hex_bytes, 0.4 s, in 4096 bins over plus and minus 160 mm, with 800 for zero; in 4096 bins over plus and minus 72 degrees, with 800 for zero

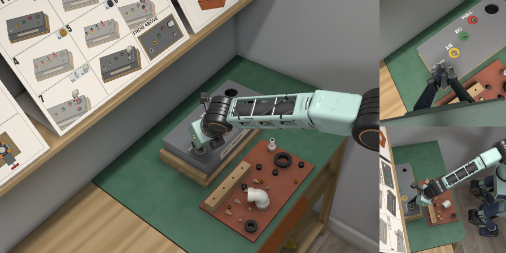R -62 948 854, -24 85 46, 88 0 47, 10. Base. Camera 1871, -7 71 70, 100 10 0

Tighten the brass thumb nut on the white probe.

8098037F76CA8069E9D12800800800
